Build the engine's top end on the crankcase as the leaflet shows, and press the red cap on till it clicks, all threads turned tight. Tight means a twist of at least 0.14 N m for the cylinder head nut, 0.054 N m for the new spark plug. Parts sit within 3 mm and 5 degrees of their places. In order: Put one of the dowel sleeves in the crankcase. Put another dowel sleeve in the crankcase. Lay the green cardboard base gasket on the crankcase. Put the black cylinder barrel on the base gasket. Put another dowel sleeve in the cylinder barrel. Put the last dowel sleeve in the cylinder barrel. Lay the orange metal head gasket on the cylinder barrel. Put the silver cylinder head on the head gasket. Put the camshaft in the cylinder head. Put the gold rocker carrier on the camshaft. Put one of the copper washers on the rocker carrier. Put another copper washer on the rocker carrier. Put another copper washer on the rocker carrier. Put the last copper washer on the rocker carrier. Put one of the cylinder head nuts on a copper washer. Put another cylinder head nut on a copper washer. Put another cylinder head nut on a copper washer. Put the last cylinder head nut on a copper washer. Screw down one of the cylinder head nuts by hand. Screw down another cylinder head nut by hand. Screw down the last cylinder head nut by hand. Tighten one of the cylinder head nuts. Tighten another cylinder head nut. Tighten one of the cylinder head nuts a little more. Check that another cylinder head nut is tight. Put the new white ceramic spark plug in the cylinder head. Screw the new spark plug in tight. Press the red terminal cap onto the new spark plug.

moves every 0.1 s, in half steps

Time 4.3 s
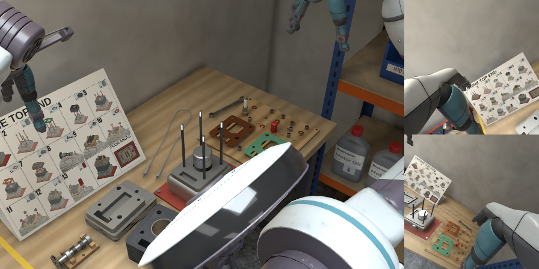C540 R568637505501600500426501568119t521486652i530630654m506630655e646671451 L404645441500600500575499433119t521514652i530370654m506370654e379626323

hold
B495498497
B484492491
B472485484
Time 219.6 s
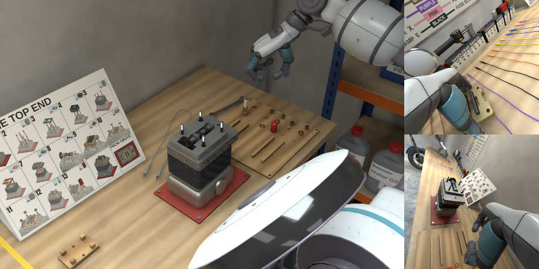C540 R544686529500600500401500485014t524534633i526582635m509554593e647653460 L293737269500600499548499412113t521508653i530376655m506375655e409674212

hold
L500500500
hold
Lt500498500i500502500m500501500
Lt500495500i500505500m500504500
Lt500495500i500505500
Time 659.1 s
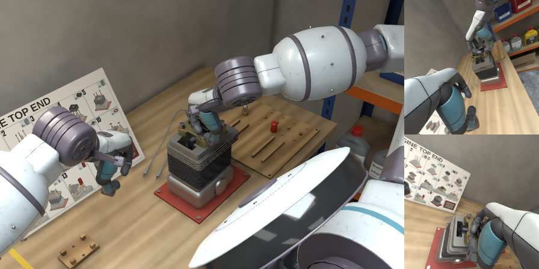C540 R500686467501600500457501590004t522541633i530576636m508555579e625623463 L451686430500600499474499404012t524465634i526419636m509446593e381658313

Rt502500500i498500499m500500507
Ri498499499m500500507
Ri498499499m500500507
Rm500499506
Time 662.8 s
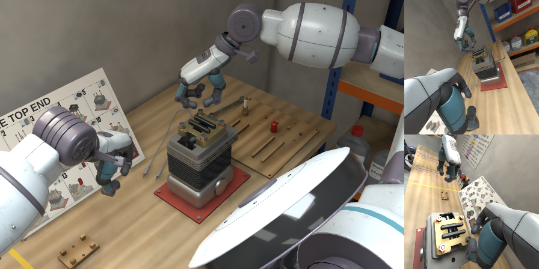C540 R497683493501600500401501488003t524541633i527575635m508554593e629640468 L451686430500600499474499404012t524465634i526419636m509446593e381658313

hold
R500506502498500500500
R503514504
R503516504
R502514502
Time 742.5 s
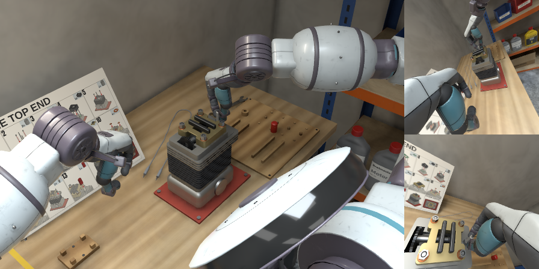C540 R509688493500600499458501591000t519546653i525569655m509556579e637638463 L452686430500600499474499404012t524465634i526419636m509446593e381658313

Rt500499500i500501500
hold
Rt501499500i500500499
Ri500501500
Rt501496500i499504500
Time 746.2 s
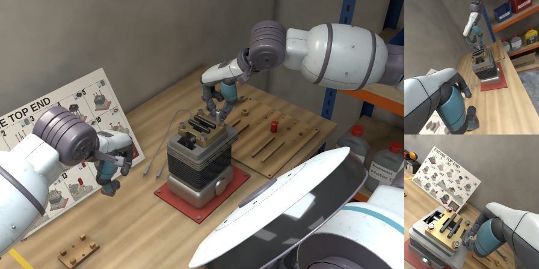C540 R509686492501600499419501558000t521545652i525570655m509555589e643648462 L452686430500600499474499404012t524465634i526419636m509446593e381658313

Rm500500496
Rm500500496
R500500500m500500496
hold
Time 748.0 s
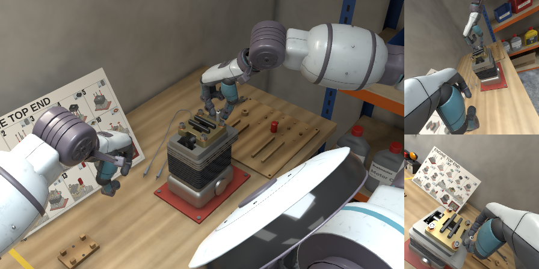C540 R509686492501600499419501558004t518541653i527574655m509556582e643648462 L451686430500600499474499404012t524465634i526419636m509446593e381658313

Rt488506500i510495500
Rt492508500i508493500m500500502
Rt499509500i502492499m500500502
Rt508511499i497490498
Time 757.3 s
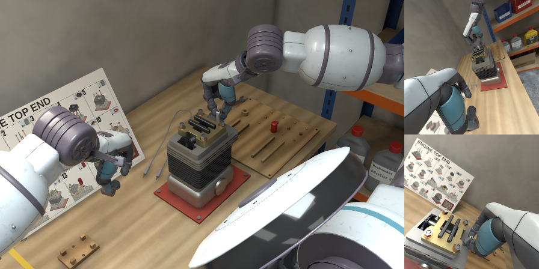C540 R509686492500600499429501570000t520546652i524570654m509556579e642645462 L451686430500600499474499404012t524465634i526419636m509446593e381658313

R500498500500508500500
R500498500500508498500
R500498500500508498500
R500498498500508500500
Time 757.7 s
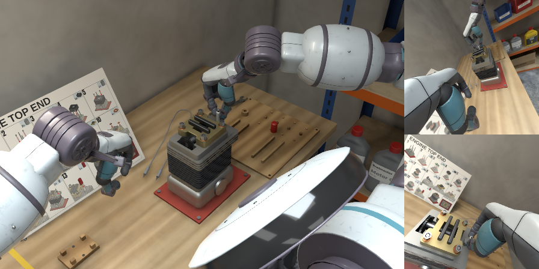C540 R509686492501600499433501574000t519546652i524569654m509556579e641644462 L451686430500600499474499404012t524465634i526419636m509446593e381658313

R500498500500508500500
R500498500500508500500
R500498500500508500500
R500498500500508500500
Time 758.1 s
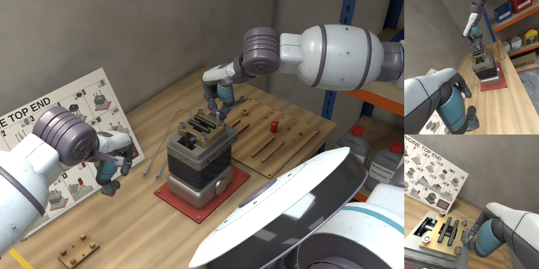C540 R509686492500600499438501578000t519546652i525569654m509556579e640642462 L451686430500600499474499404012t524465634i526419636m509446593e381658313

R500498500500508500500t508529488
R500498500500508500500
R500498500500508500500
R500498500500508498500
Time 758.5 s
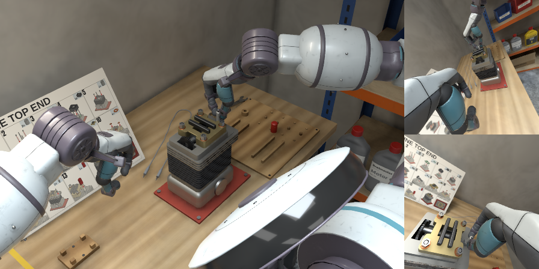C540 R509686492500600499442501582000t518546652i525569654m509556579e639641462 L451686430500600499474499404012t524465634i526419636m509446593e381658313

R500498500500508498500
R500498500500508500500
R500498500500506500500
Rt510529488i505473488
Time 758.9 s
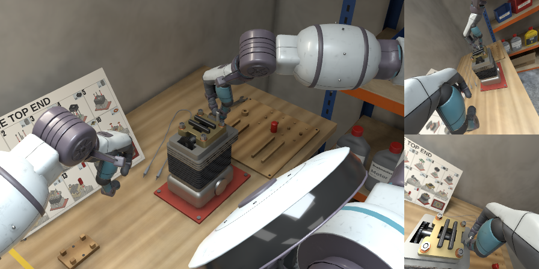C540 R509686492501600499446501584000t518546652i525569654m509556579e638639462 L451686430500600499474499404012t524465634i526419636m509446593e381658313

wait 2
Rt505515495i502486494
Rt499500500i499500500
Rt499499500
Ri499501500
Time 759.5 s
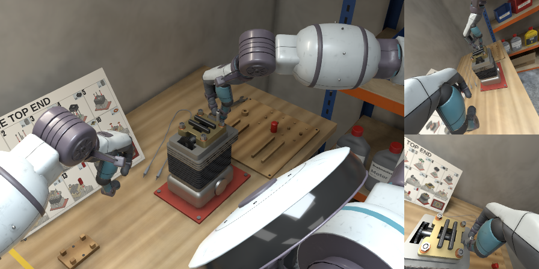C540 R509686492501600499446501584000t517544653i524571655m509556579e638639462 L451686430500600499474499404012t524465634i526419636m509446593e381658313

Rt501500499
Rt501500499i500501499
Rt501496500i499505500m500500501
Rt503491501i499510500m500501504
Rt504491501i499510500m500498508
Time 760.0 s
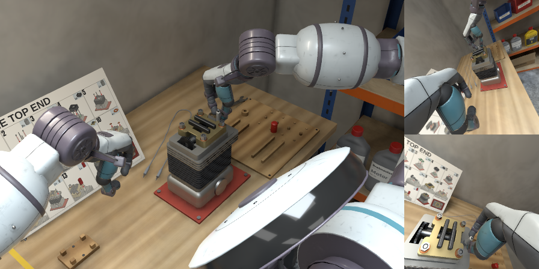C540 R509686492501600499447501585006t518540652i524576654m509556580e638639462 L452686430500600499474499404012t524465634i526419636m509446593e381658313

Ri499506500m500496507
Rt501498500m500499507
Rm499500506
Rm499502504
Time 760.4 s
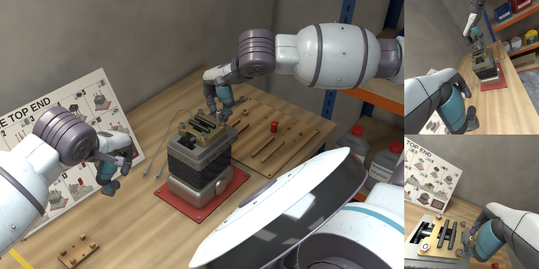C540 R509686492501600499447501585014t521534653i523582654m509554590e638639462 L451686430500600499474499404012t524465634i526419636m509446593e381658313

Rm500500503
hold
hold
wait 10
R500500500500488500500
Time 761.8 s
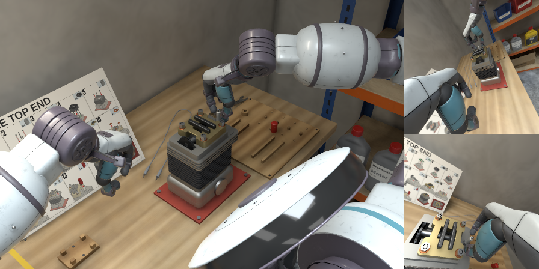C540 R509686492501600499446501584014t521534653i523582654m509554592e638639462 L451686430500600499474499404012t524465634i526419636m509446593e381658313

R500500500500474500500
R502500502500466502500
R502500502500464502500
R500500500500466500500
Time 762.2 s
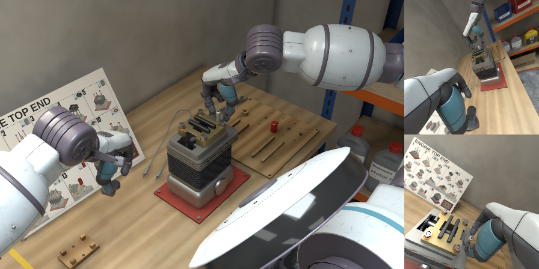C540 R509686492501600499428501569014t521534653i523582654m509554592e641645462 L452686430500600499474499404012t524465634i526419636m509446593e381658313

R498500500500466500500
R498500500498466500500
R500500500498466502500
R502500502500466502500
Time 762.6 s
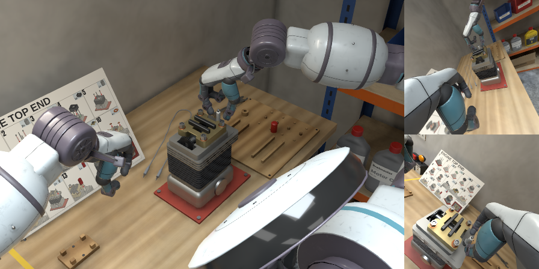C540 R509686492500600499413501549014t521534653i523582654m509554592e643648461 L451686430500600499474499404012t524465634i526419636m509446593e381658313

R500500502500466500500
R500500500498466500500
R498500500498468500500
R500502500500480500500
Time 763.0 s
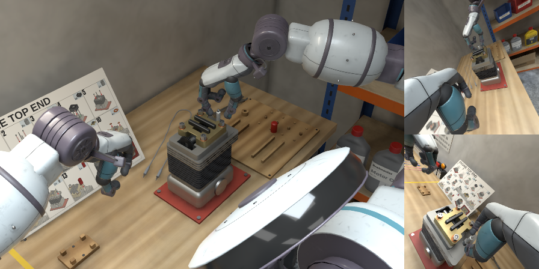C540 R509686492501600499404501528014t521534653i523582654m509554592e643649462 L451686430500600499474499404012t524465634i526419636m509446593e381658313

R500500500
hold
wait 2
Rt500504500i500497500
hold
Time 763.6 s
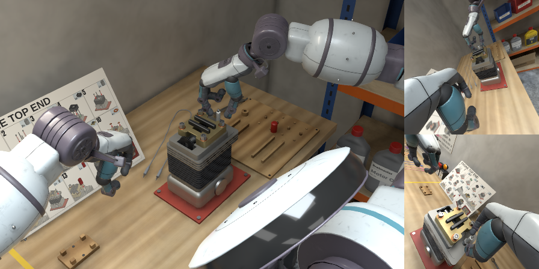C540 R509686492501600499404501527013t521535653i523581654m509554592e643649462 L451686430500600499474499404012t524465634i526419636m509446593e381658313

Ri500496500
Rt500503500i500496500
Rt500503500
Ri500496500
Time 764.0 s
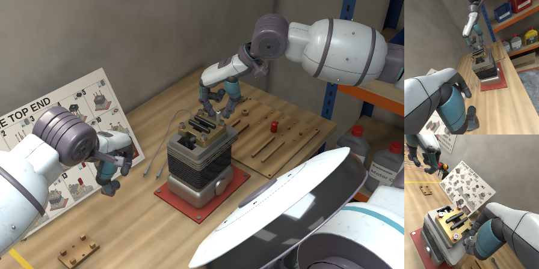C540 R509686492501600499404501527006t521539653i524577655m509554592e643649462 L451686430500600499474499404012t524465634i526419636m509446593e381658313

Rt500503500i500496500
Rt500503500i500496500
Rt500503500i500496500
Rt500503500i500496500
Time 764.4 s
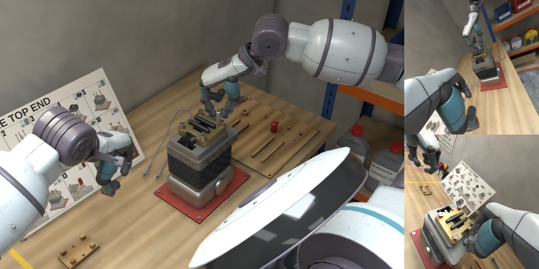C540 R509686492501600499404501527001t521542653i524573655m509554592e643649462 L451686430500600499474499404012t524465634i526419636m509446593e381658313

Rt500503500i500501500
Rt500499501i500499500
Rt501510497i502488496m500500499
Rt502521492i504476491m500500496
Rt504529488i506469486
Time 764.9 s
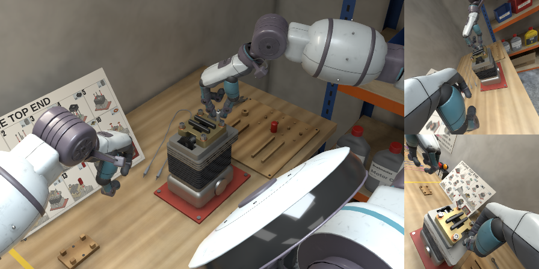C540 R509686492501600499404501527000t521545653i524570655m509554590e643649462 L451686430500600499474499404012t524465634i526419636m509446593e381658313

Rm500500496
Rt504528488i506470486m500500496
Rm500500496
Rm500500496
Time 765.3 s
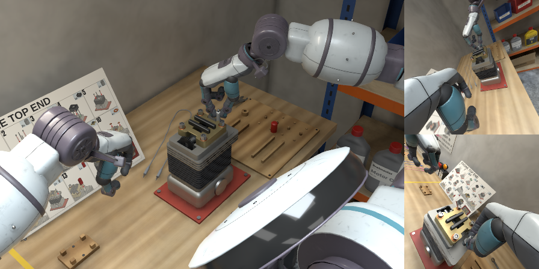C540 R509686492501600499404501527000t522546652i524570655m509554585e643649462 L451686430500600499474499404012t524465634i526419636m509446593e381658313

hold
Rm500500496
hold
hold
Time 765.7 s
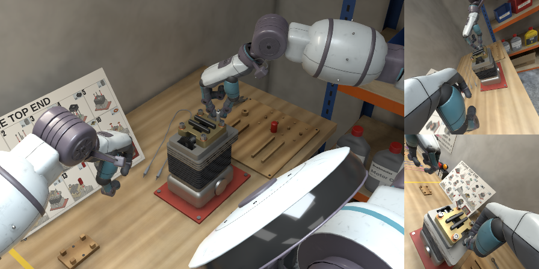C540 R509686492501600499404501527000t522546652i524570655m509554581e643649462 L451686430500600499474499404012t524465634i526419636m509446593e381658313

Rm500501498
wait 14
R500498500500504500500
R500498500500508500500
R500500498500508500500
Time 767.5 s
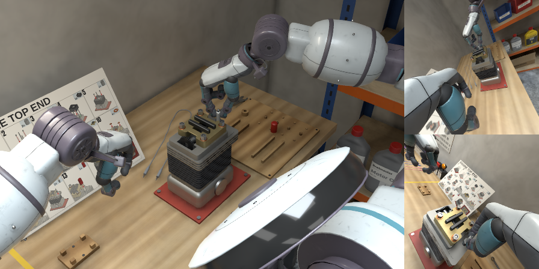C540 R509686492500600499404501530000t522546652i524570655m509555579e643649462 L451686430500600499474499404012t524465634i526419636m509446593e381658313

R500500500500508500500
R500498500500508498500
R500498500500508498500
R500500500500508500500t503522492i504476490m500501499
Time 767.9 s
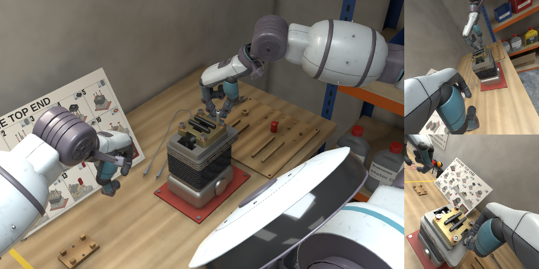C540 R509686492501600499406501535000t521546652i524570655m509555579e643649462 L451686430500600499474499404012t524465634i526419636m509446593e381658313

R500500500500508500500t502516495i503483494m500501498
R500500500500508500500t502512496i502487495
R500500500500508500500
R500500500500508500500
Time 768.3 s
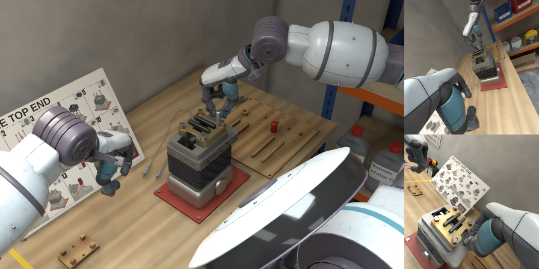C540 R508686492500600499409501540000t520545653i524570655m509556578e643649461 L451686429500600499474499404012t524465634i526419636m509446593e381658313

R502500500500508500500
R502498500500508500500
R500498500500508500500
R500500500500508498500t504516495i503483494m500500501
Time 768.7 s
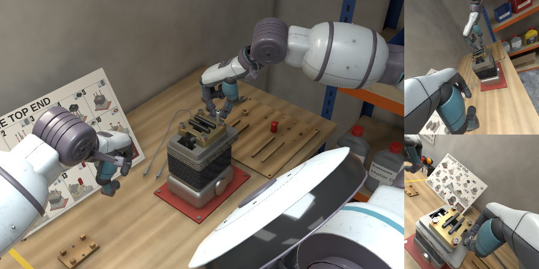C540 R509686492500600499411501546000t520545652i524570654m509556578e643649461 L451686430500600499474499404012t524465634i526419636m509446593e381658313

R500500500500508500500t504515496i502485495
R500498500500508500500t504513496i502487496
R502500500500508500500
R502500500500508500500t505513496
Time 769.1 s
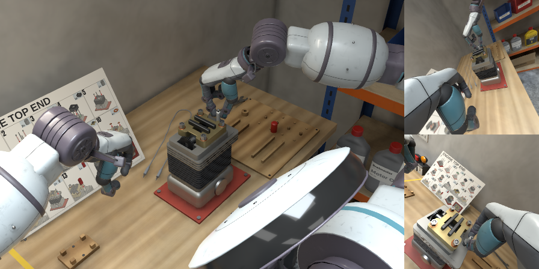C540 R509686492500600499414501551000t520545653i524570655m509556578e643648461 L451686430500600499474499404012t524465634i526419636m509446593e381658313

R500500500500508500500
R500500500500508498500
R500500500500508498500t505515495i502485494
R500500500500508500500t506518494i503482493
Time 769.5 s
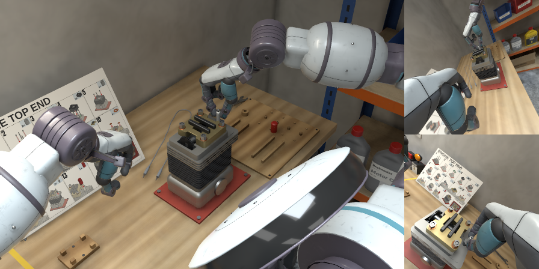C540 R509686492501600499417502555000t519545653i524570655m509556578e643647461 L451686430500600499474499404012t524465634i526419636m509446593e381658313

R502500500500508500500t507521493i504480492
Rt507524491i504477491
R500500500500504500500t508527489i505474488
Rt508528488i505472487
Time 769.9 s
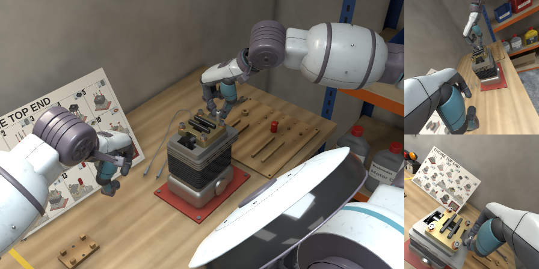C540 R509686492501600499419501559000t519545652i524569655m509556578e643646461 L451686430500600499474499404012t524465634i526419636m509446593e381658313

R502500500500504500500t509529488
hold
Rt509529488
R500500500500502500500
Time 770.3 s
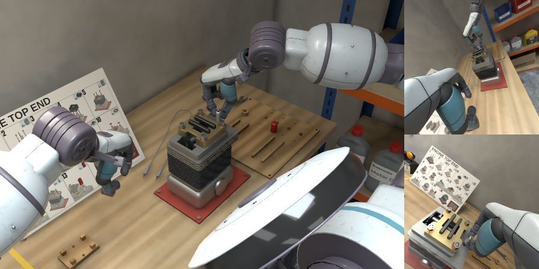C540 R509686492500600499420501560000t519545652i524569655m509556578e643647461 L451686430500600499474499404012t524465634i526419636m509446593e381658313

R500500500500504500500
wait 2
Rt507523491i504479491
Rt502508498i501493498
Rt500499500i500501500
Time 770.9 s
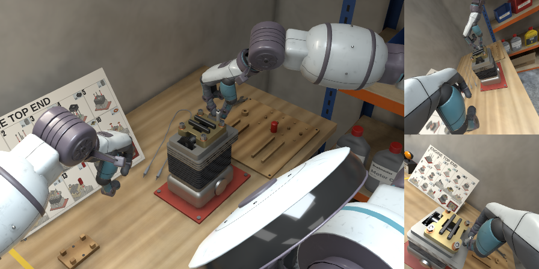C540 R509686492500600499421501561000t519545653i525570655m509556578e643646461 L451686430500600499474499404012t524465634i526419636m509446593e381658313

hold
Rt501499500
Ri500500499
Rt501498500i500502500
Rt502493500i499508500m500498503
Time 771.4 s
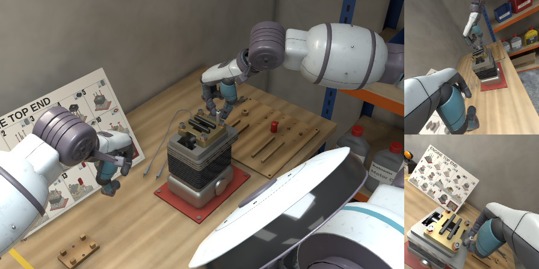C540 R509686492500600499421501561001t519542653i524572655m509556579e642646461 L451686430500600499474499404012t524465634i526419636m509446593e381658313

Rt502489500i498512500m500499504
Rt502493500i499509500m500499509
Ri499504500m500500505
Rm500497506
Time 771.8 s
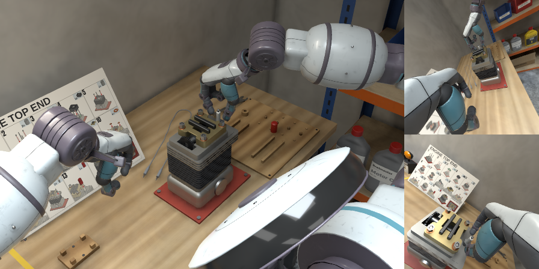C540 R509686492500600499421501561014t521534653i523582655m509555586e642646461 L451686430500600499474499404012t524465634i526419636m509446593e381658313

Rm500498505
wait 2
Rm499501502
hold
Rm500501502
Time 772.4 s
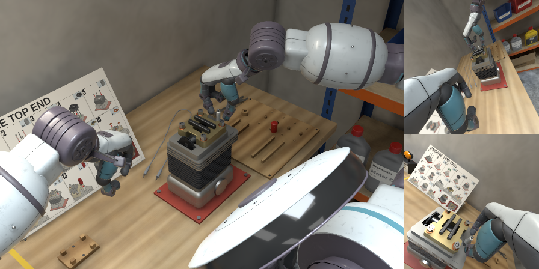C540 R509686492500600499421501561014t521534653i523582655m508553592e642646461 L451686430500600499474499404012t524465634i526419636m509446593e381658313

Rm500501501
hold
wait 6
R500500500500486500500
R500500500500472500500
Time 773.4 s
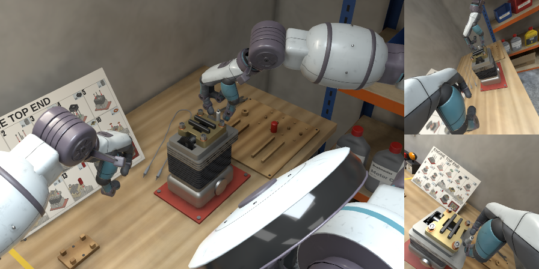C540 R509686492501600499417501556014t521534653i523582655m508554593e643647461 L451686429500600499474499404012t524465634i526419636m509446593e381658313

R500500502500466500500
R500498502500466500500
R500498500500466500500
R498498500500466502500
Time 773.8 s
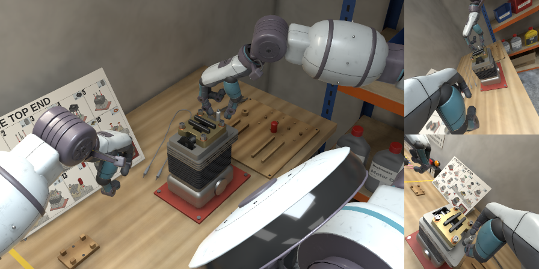C540 R509686492501600499406501534014t521534653i523582655m508554593e643648461 L451686430500600499474499404012t524465634i526419636m509446593e381658313

R500500500500466500500
R500500500500466500500
R498502500498466500500
R498502500498466500500
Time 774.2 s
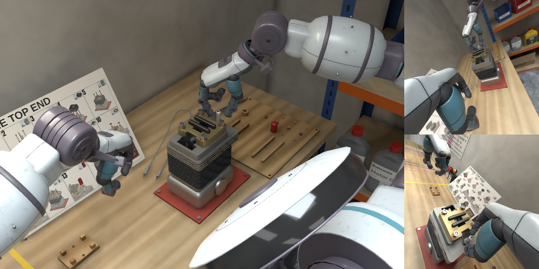C540 R509686493500600499401501510013t521534653i523580654m508554593e642648462 L452686430500600499474499404012t524465634i526419636m509446593e381658313

R498502498500466500500
R497502496500468500500
R497502494498478500500
Ri499504501
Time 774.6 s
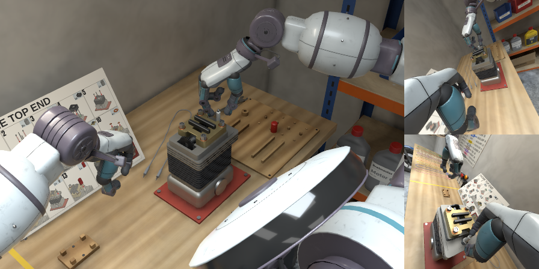C540 R509686493500600499400499492012t521534653i523578654m508554593e640647463 L452686430500600499474499404012t524465634i526419636m509446593e381658313

R499502492500498498500
Ri499506502
Ri499506501
Ri499502501
R497502494t500504500i500497500
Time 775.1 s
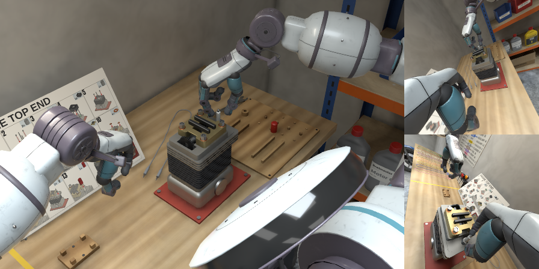C540 R509686493500600499400500492012t521534653i523578655m508554593e640647463 L452686430500600499474499404012t524465634i526419636m509446593e381658313

R499500496
R500500498i500496500
Rt500503500i500497500
Rt500503500i500496500
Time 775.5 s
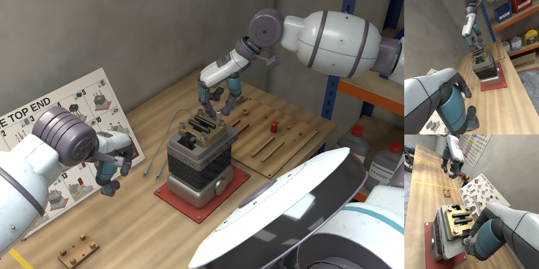C540 R508686493500600499400500492005t521538653i524573655m508554593e639646463 L451686429500600499474499404012t524465634i526419636m509446593e381658313

Ri500496500
Rt500503500i500496500
Rt500503501i500501500
Rt500503501
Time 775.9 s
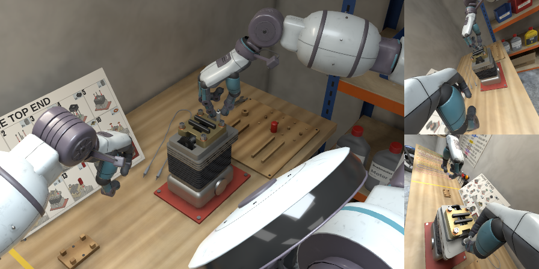C540 R508686493501600499400500492001t521542653i524572655m508554593e639646464 L451686429500600499474499404012t524465634i526419636m509446593e381658313

Rt500504500
Rt500506500
Rt500506500
Rt500503500
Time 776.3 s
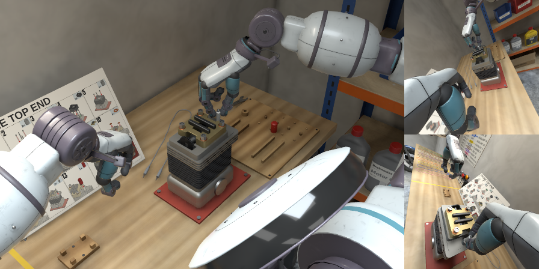C540 R509686493501600499400501492000t521546654i524574655m508554593e639646463 L452686430500600499474499404012t524465634i526419636m509446593e381658313

Rt501508497i502491497m500500498
Rt502516493i503483494m500499496
Rt503522491i504477491
Rm500500496
Rt503522491i504478491m500500496
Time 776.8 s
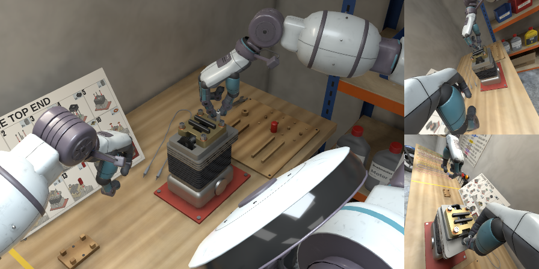C540 R509686493501600499400500492000t521548653i525571654m508553589e639646464 L451686430500600499474499404012t524465634i526419636m509446593e381658313

Rm500500496
Rt503525489i503475489m500500496
Rt504527488i503472487m500500496
R501498496m500500496
